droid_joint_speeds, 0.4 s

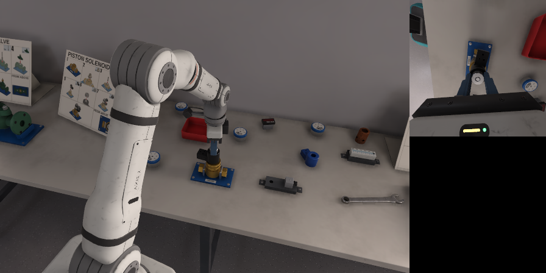R joints 4 26 106 0 48 64, 567 -31 142, 0 0 -100, 92 39 0, 28. Torso joints 537. Base. Camera -113 -298 849, 68 30 -67, 41 -91 1

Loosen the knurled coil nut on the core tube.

[-0.01, 0.00, -0.01, -0.02, 0.01, -2.04, 1.00, 0.000, 0.000, 0.000, 0.000]
